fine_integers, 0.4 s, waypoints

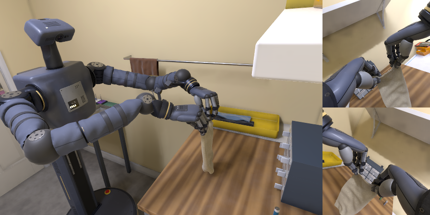R 729 -10 392, 42 28 -86, 86 19 48, 0, tips 15 38 125, 21 50 125, 3 47 125, -13 47 122, -28 49 110. L 737 68 393, 35 -37 -86, -79 38 -48, 0, tips 14 -42 124, 23 -52 126, 5 -51 126, -12 -47 122, -27 -49 109. Base. Camera 860 -591 768, -40 81 -44, 91 40 -8
72927,-1004,39208,17451,22867,7362,0,1503,3820,12535,2109,4996,12550,257,4684,12509,-1254,4688,12175,-2768,4880,10956,73715,6843,39284,-14992,25071,-7763,0,1439,-4187,12446,2299,-5174,12615,456,-5050,12557,-1221,-4665,12202,-2719,-4876,10938,0,0,0

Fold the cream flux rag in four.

73419,-1341,38300,17346,22742,7486,56,1873,7007,11045,1908,3213,11760,466,3928,12092,-1253,4757,12174,-2773,4964,10956,74177,6543,38301,-15039,24917,-7902,0,1904,-7121,10958,1880,-3239,11728,460,-4206,12075,-1220,-4742,12197,-2722,-4941,10935,11,1,3
